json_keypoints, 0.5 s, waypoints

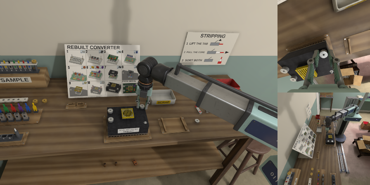R 562 -495 105, 0 0 -100, -96 29 0, 29. Base. Camera 742 155 753, -18 -74 -64, -98 15 9
{"arm": {"points": [562.7, -495.3, 225.4, 585.7, -501.7, 105.3, 538.9, -487.7, 105.6]}, "base": [0.0, 0.0, 0.000]}

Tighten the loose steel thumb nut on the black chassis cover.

{"arm": {"points": [563.0, -495.0, 225.4, 572.4, -494.6, 105.3, 552.4, -494.6, 105.4]}, "base": [0.6, -0.1, 0.000]}
